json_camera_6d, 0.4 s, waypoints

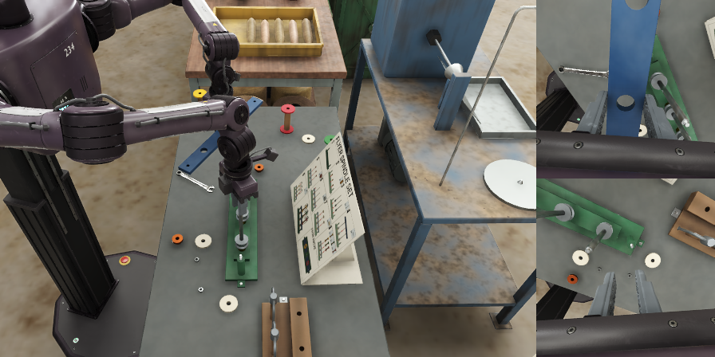R -72 70 1099, -2 71 71, 52 61 -60, 23. L -137 -151 1355, -2 69 73, 86 38 -34, 41. Base. Camera 1124, 2 -70 -72
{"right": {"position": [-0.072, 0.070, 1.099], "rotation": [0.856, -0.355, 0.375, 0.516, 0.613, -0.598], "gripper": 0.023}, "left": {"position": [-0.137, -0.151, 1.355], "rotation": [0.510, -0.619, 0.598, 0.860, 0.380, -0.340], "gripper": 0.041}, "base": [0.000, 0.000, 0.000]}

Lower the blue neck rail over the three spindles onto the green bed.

{"right": {"position": [-0.073, 0.071, 1.099], "rotation": [0.856, -0.356, 0.374, 0.516, 0.613, -0.598], "gripper": 0.023}, "left": {"position": [-0.121, -0.058, 1.232], "rotation": [0.156, -0.705, 0.692, 0.988, 0.123, -0.097], "gripper": 0.032}, "base": [0.000, 0.000, 0.000]}
